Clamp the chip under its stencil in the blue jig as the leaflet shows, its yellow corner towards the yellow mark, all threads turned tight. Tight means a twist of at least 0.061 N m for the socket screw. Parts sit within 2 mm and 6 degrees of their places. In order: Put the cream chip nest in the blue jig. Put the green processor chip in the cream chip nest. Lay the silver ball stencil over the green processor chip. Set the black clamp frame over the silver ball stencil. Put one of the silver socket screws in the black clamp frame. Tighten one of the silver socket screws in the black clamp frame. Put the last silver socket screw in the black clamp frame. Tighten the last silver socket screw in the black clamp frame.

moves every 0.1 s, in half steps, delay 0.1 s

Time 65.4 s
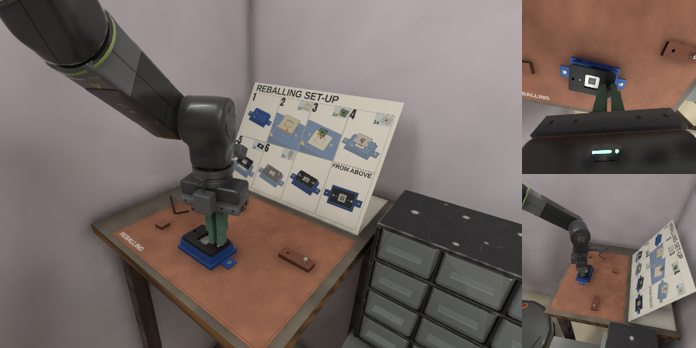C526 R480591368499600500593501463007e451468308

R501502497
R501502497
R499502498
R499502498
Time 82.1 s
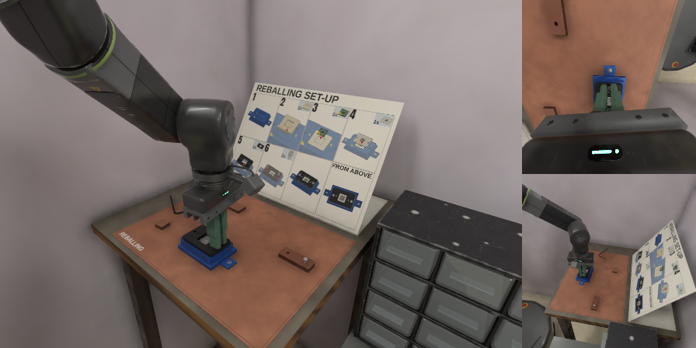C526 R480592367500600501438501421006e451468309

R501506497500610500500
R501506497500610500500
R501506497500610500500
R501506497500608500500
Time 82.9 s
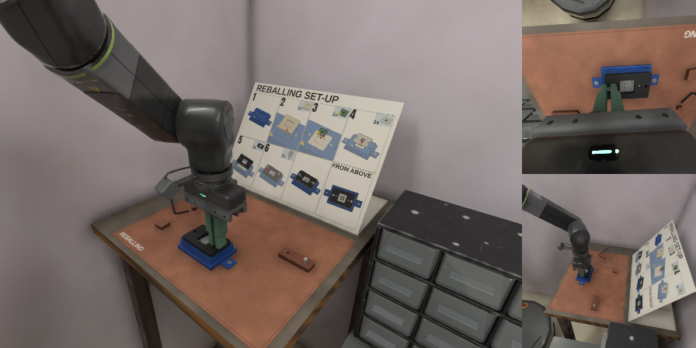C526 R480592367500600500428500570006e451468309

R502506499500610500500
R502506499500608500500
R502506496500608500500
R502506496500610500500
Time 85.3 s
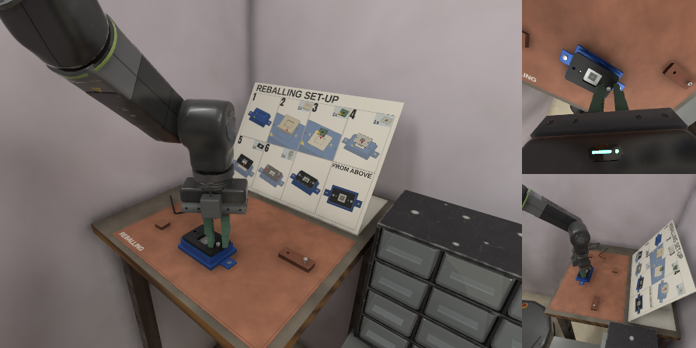C526 R480592367500600500600500495016e451468309

hold
hold
R501500497500472500500
R501500497500440500500
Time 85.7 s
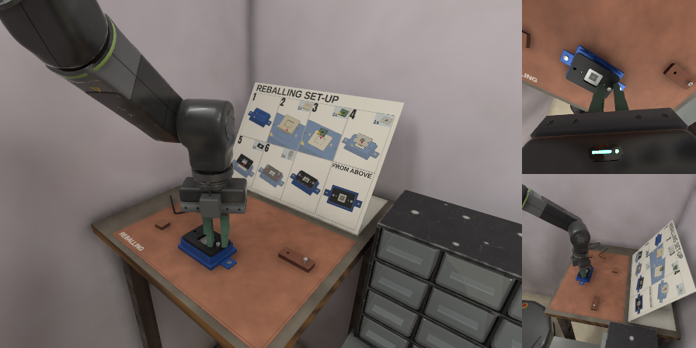C526 R480592368500600500600500495016e451468309

R501498497500414500500
R499498498500398500500
R499498498500392500500
R499498498500392500500
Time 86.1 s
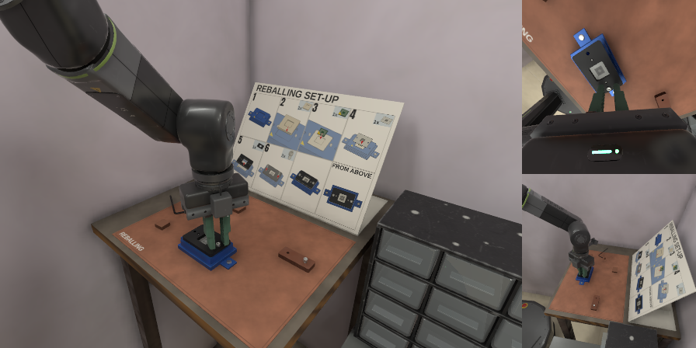C526 R480592368500600500585500553016e451468309

R501498497500392500500
R501498497500390500500
R501498497501390502500
R499498498501390502500
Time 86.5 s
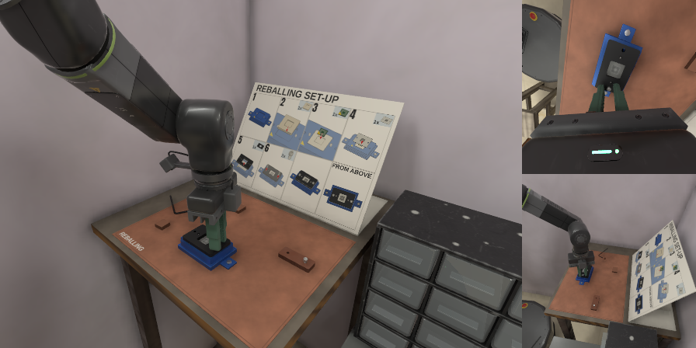C526 R480592368501600500518500598016e451468309

R499500498500390500500
R499500498500392500500
R501498497500392500500
R501498497500390500500
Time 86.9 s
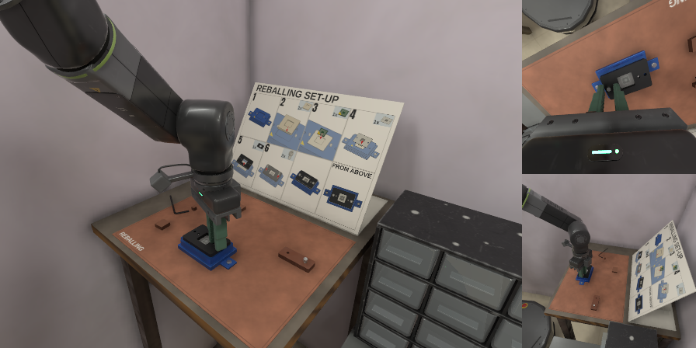C526 R480592368500600500439500579016e451468309

R501498497500390500500
R499498498500392500500
R499498498500392500500
R499498498500390500500
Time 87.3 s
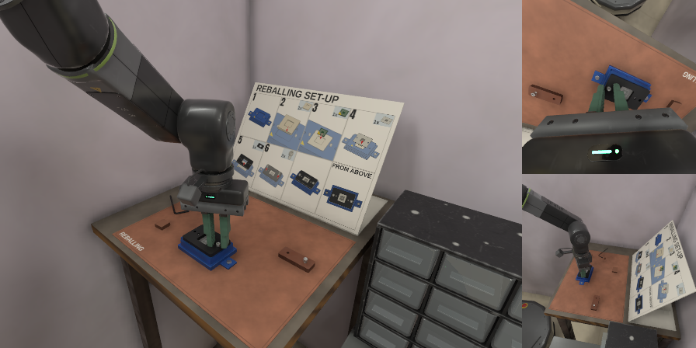C526 R480592368500600500400500508016e451468309

R501500497500390500500
R501500497500390500500
R501498497500390500500
R499498498500392500500
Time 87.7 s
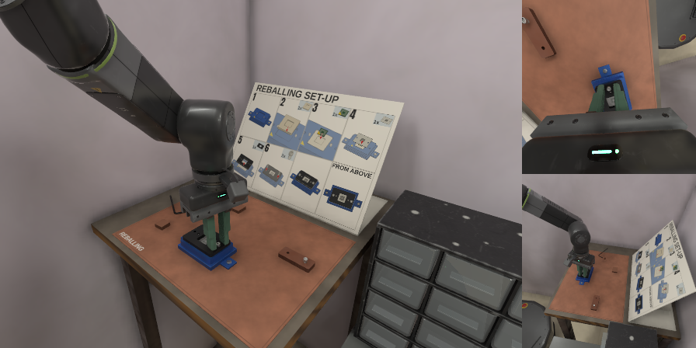C526 R480592368500600500428500431016e451468309

R499498498500392500500
R499498498501390502500
R501498497501390502500
R501498497502390499500
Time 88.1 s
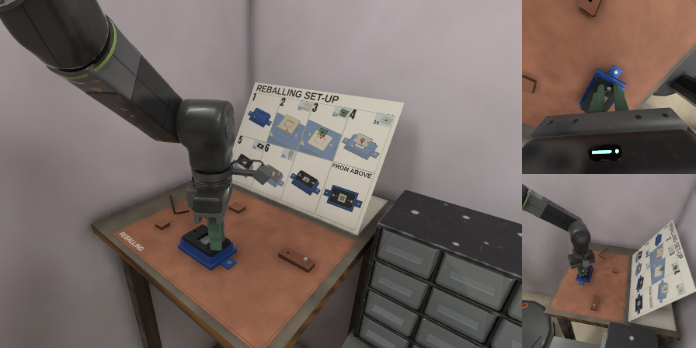C526 R480592368500600500503500400016e451468309

R501498497502390499500
R499498498500394500500
R499498498500410500500
R499500498500430500484
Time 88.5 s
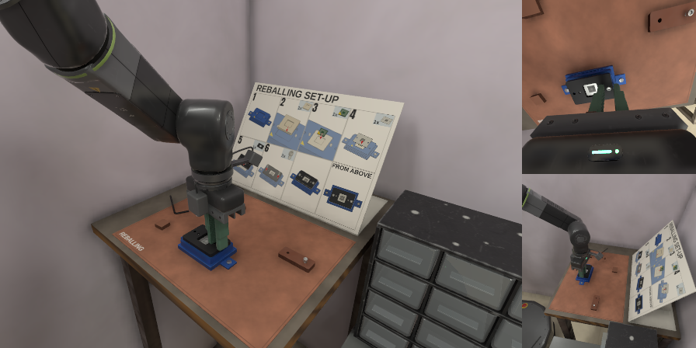C526 R480592368500600500576500434016e451468309

R501498497500462500500
hold
R501498497501502502500
R499498498501508502500
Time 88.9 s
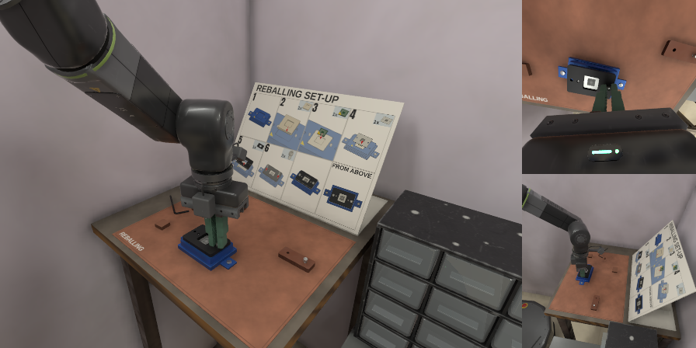C526 R480592368501600500593499462007e451468309

R499498498500528500500
R499498498500552500500
R499498498500580500500
R499500498500600500500
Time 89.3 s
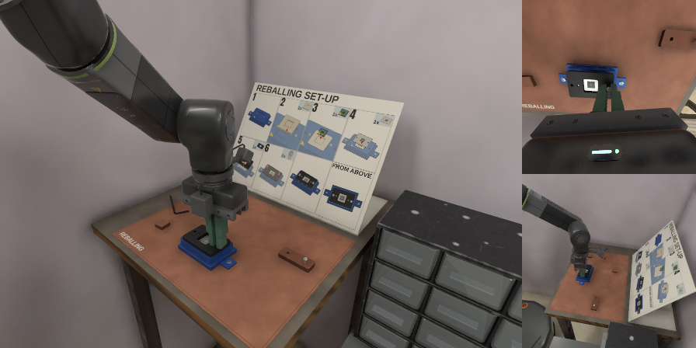C526 R480592368500600500582500443007e451468309

R499500498500608500500
R499502498500610500500
R499504498500610500500
R499506498500608500500
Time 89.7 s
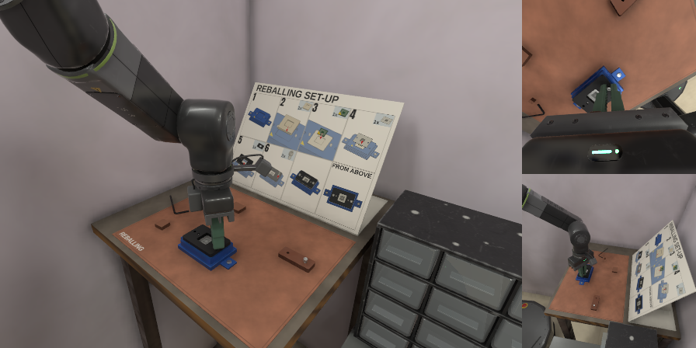C526 R480592368500600500517500401007e451468309

R499506498500608500500
R499506498500610500500
R501506497500610500500
R499506498500610500500
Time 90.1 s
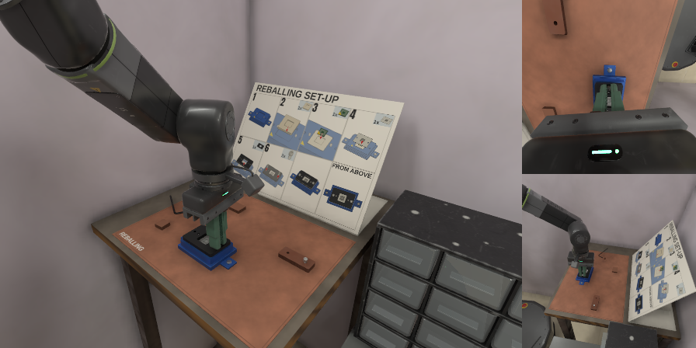C526 R480592368500600500438500421007e451468309

R499506498500610500500
R499506498500608500500
R501506497500608500500
R501506497500610500500
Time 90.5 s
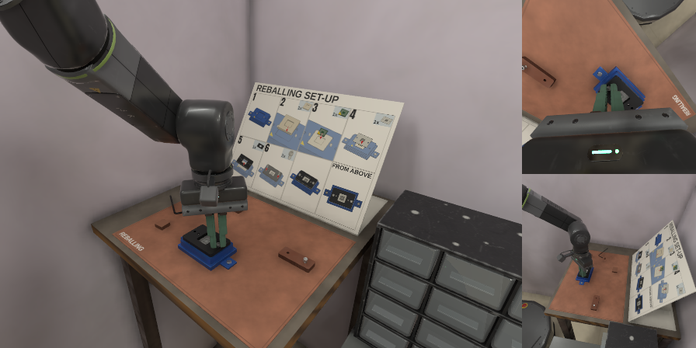C526 R480592368501600500400501493006e451468309

R499506498500610500500
R499506498500608500500
R499506498501608502500
R499506498501610502500
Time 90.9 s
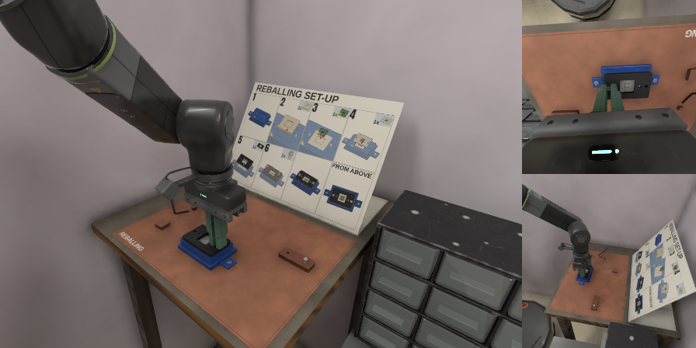C526 R480592368501600500428501569006e451468309

R499506498500610500500
R499506498500610500500
R499506498500610500500
R499506498500610500500
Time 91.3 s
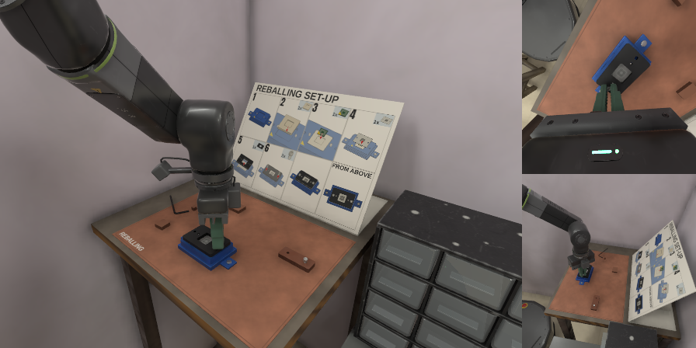C526 R480592368500600500504500600006e451469309

R499506498502608499500
R499506498502608499500
R499504498500610500500
R499502498501608502500
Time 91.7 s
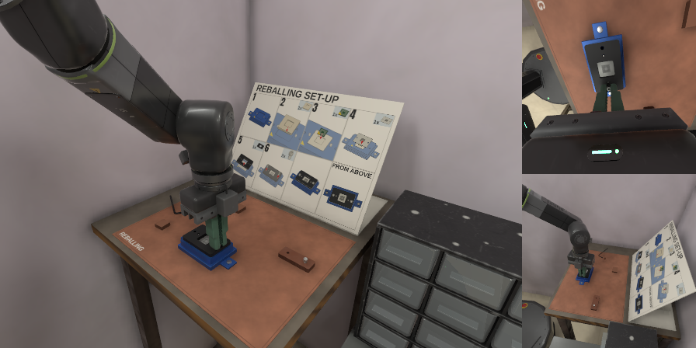C526 R480592367501600500576499565006e451468309

R499500498500592500500
R499498498500570500510
R499498498502540499500
hold
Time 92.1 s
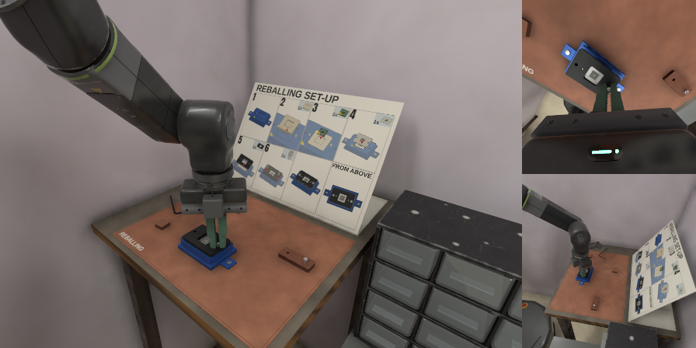C526 R480592367500600499600500501006e451468309

hold
hold
hold
hold
hold
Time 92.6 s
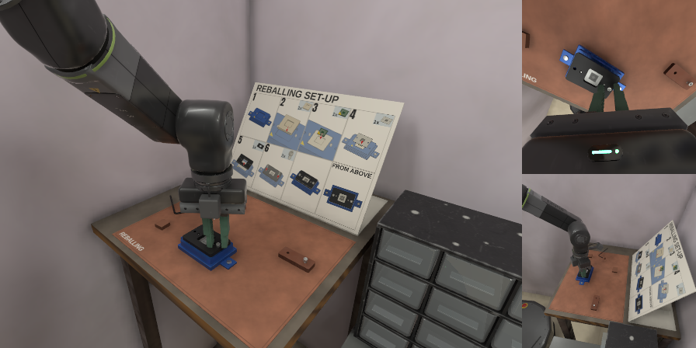C526 R480592368500600500600500495016e451468309

R501498497500472500500
R501498497500440500500
R499498498500416500500
R499500498500398500500
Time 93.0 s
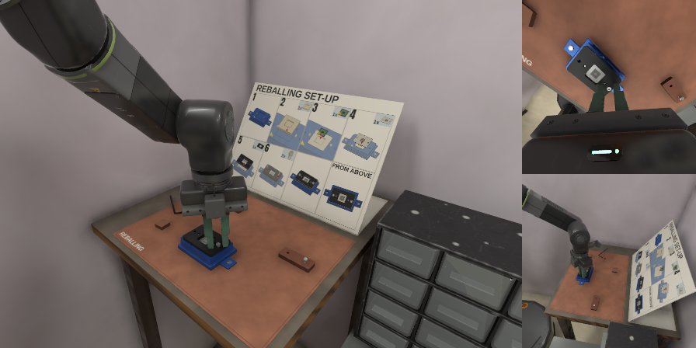C526 R480592367500600500597499525016e451468309

R499500498500392500500
R501498497498392501500
R501498497498390501500
R502500499501390502500
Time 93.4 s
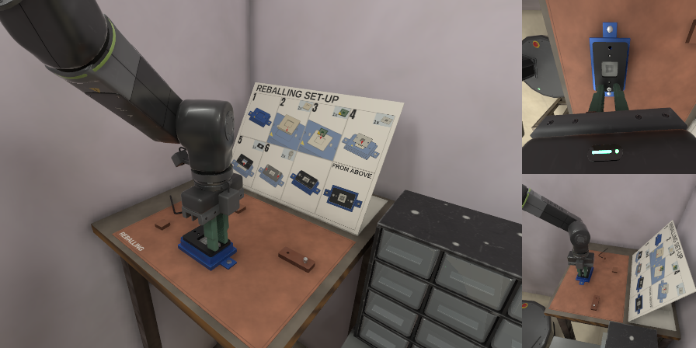C526 R480592368500600500548500588016e451468309

R499498498501390502500
R499498498500390500500
R499498498500392500500
R501500497500392500500
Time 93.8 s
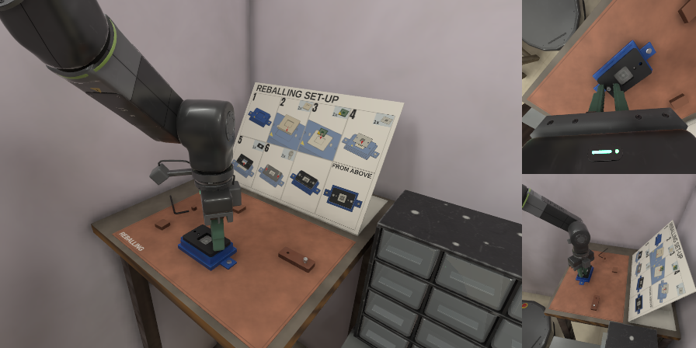C526 R480592368500600500466500594016e451468309

R501498497500390500500
R501498497500390500500
R499498498500390500500
R499498498500392500500
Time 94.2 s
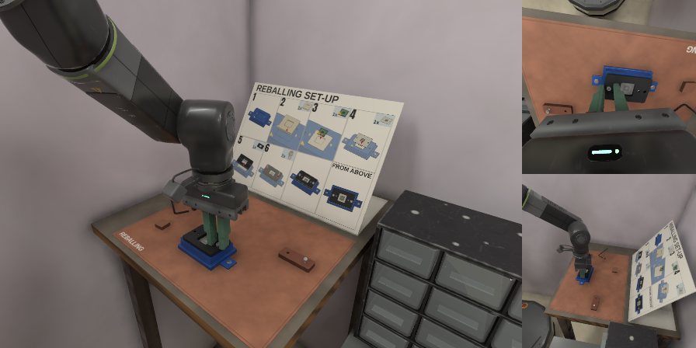C526 R480592368500600500407500538016e451468309

R499498498500392500500
R501498497500390500500
R501500497500390500500
R501500497500390500500
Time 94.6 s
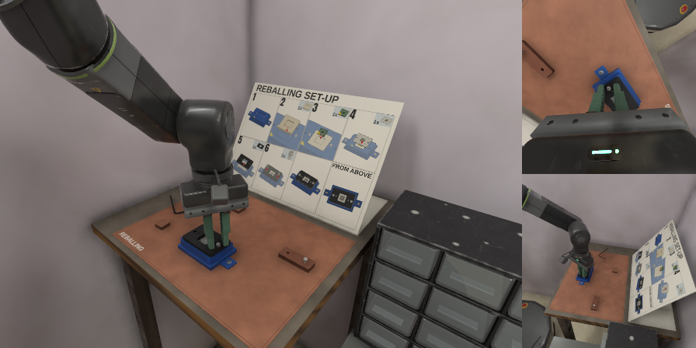C526 R480592368500600500410500457016e451468309

R499498498500390500500
R499498498500392500500
R499498498500392500500
R501498497500390500500
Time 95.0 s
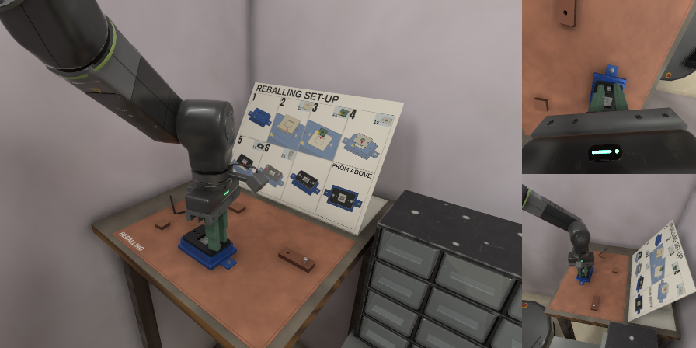C526 R480592368500600500471500404016e451468309

R501498497501390502500
R501498497501392502500
R499498498500392500500
R499498498500394500500
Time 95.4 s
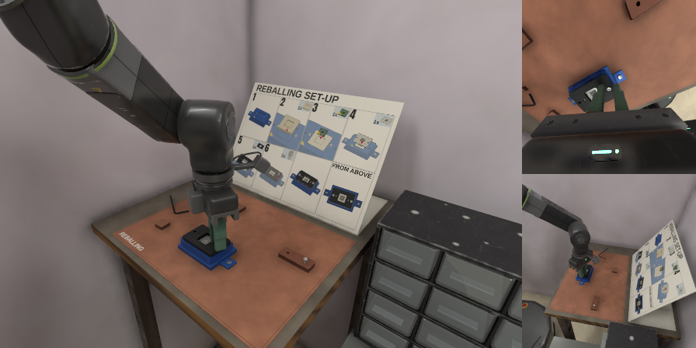C526 R480592368500600500552500415016e451468309

R499500498500408500500
R501500497500428500484
R501498497500460500500
R501498497500490500500
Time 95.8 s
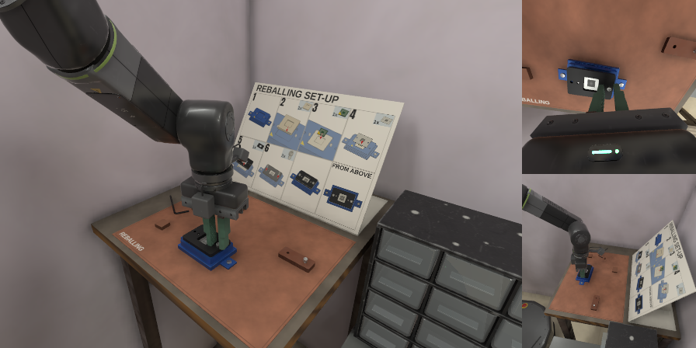C526 R480592368500600500592500461015e451468309

R499498498501504502500
R499498498502510499500
R499498498502528499500
R499498498500552500500
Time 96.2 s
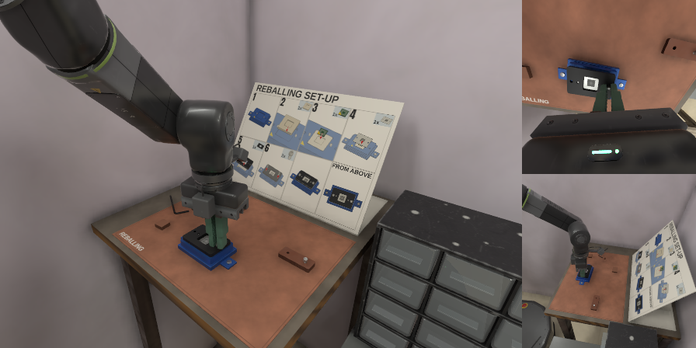C526 R480592368501600500590500457007e451468309

R499498498500580500500
R499498498500600500500
R499500498500608500500
R499502498500608500500
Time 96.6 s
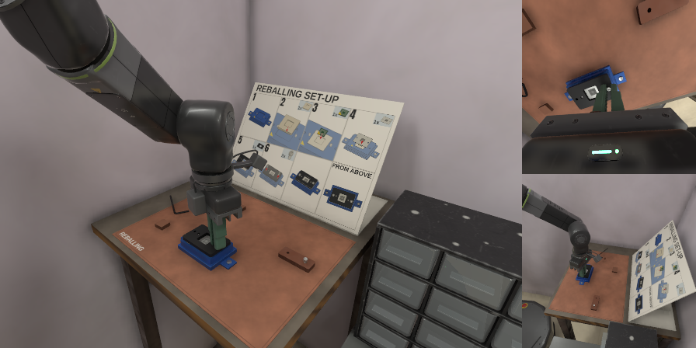C526 R480592368500600500546500411007e451468309

R499504498500608500500
R499506498500610500500
R499506498500610500500
R499508498500610500500
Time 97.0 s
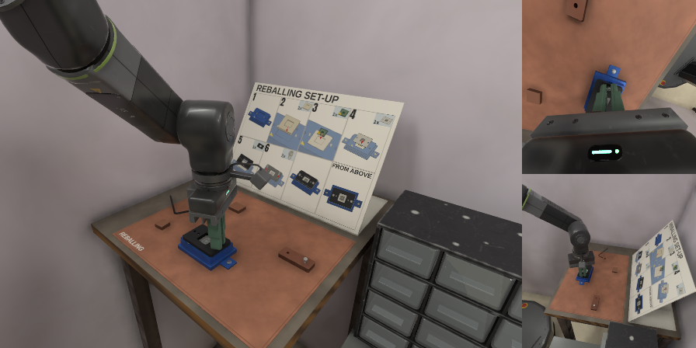C526 R480592368500600500465500406007e451468309

R499510498500610500500
R499512498500608500500
R499514498500608500500
R499514498500610500500
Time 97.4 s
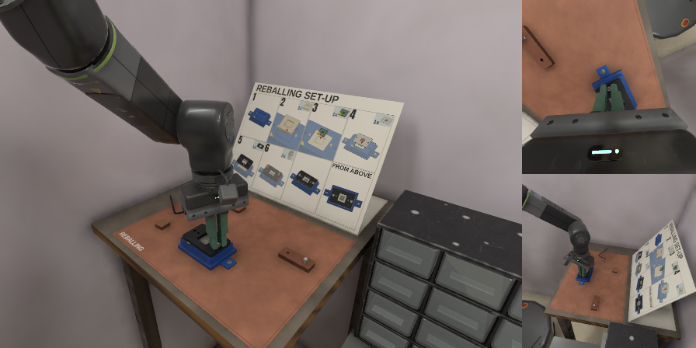C526 R480593368500600500407501462007e451469309

R499514498500610500500
R499514498500610500500
R499514498501610502500
R499514498501610502500
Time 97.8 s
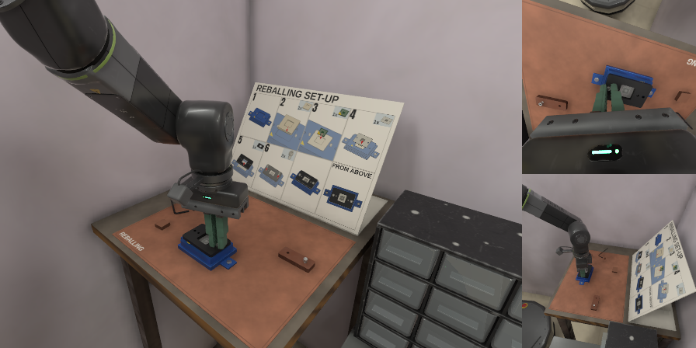C526 R480593368501600500410501544007e451469309

R498514497500610500500
R498514497498610501500
R498514497499610503500
R499514498501610502500
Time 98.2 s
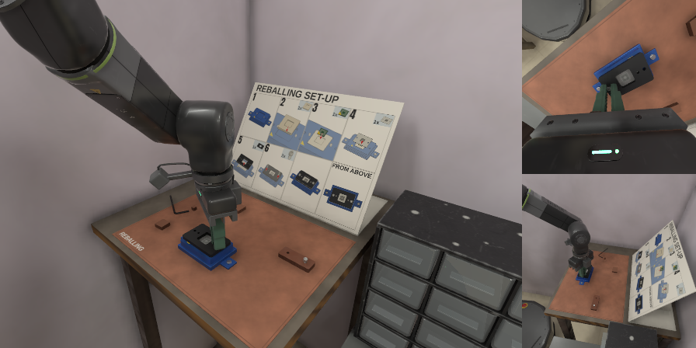C526 R480593368500600500472500596007e451469309

R499514498500610500500
R499514498500610500500
R499514498500610500500
R499514498500610500500
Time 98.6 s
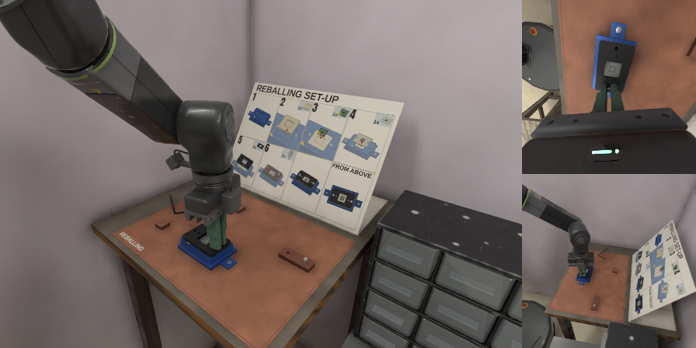C526 R480593368500600500552500585007e451469309

R499514498500612500500
R499514498500606500500
R501510497500578500500
R501506497500548500500
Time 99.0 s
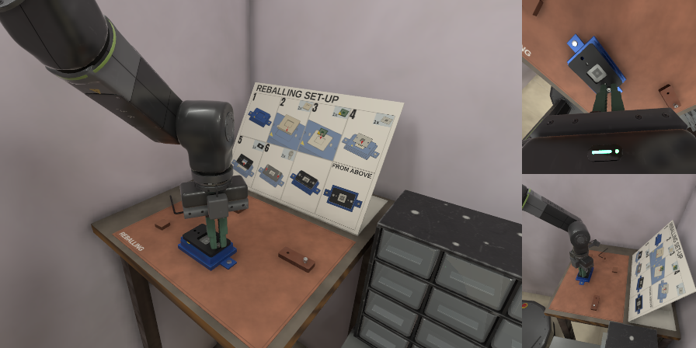C526 R480593368500600500597499522007e451469309

R501502497500536500500
R501498497500532500510
R501498497500520500500
hold
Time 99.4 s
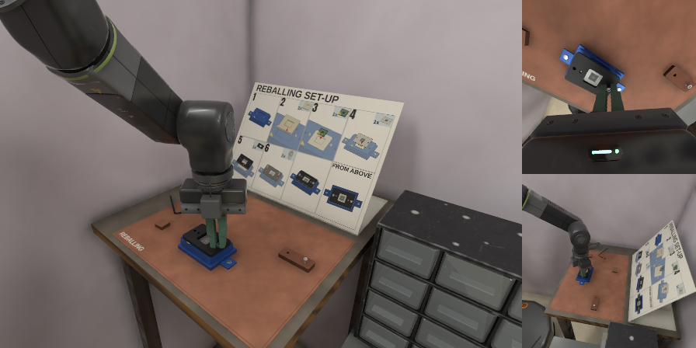C526 R480593368500600500600500496006e451469309

hold
hold
hold
hold
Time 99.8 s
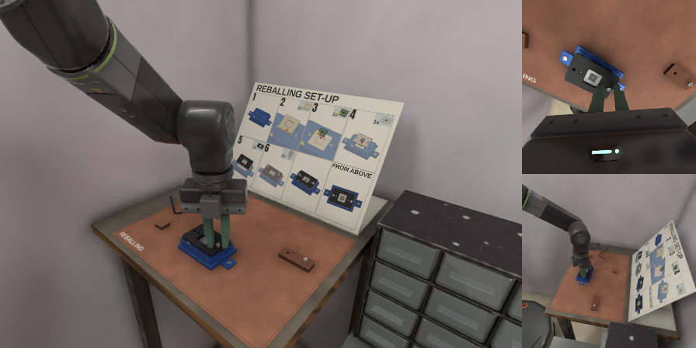C526 R480593368500600500600500495017e451468309

R498498497
hold
R499498498
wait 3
R503490498500488500500
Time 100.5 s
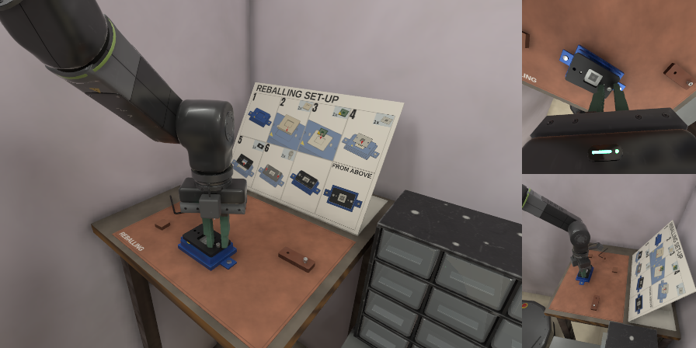C526 R480592368500600500600500495017e451468309

R505484497500470500500
R509486496501442502500
R514492493501416502500
R518496491500404500500
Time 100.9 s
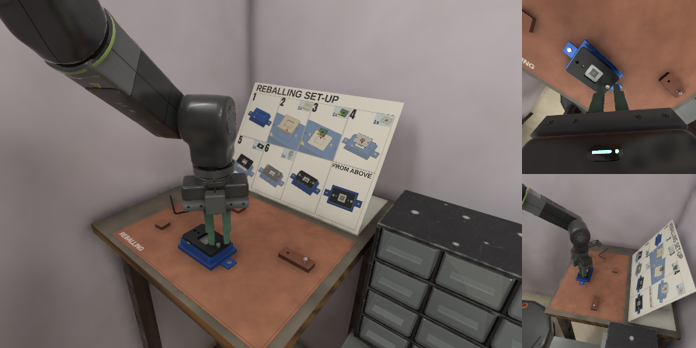C526 R481590367500600500598500519017e451467308

R519498489500402500500
R519498489500402500500
R519498489500404500509
R521498488500404500500
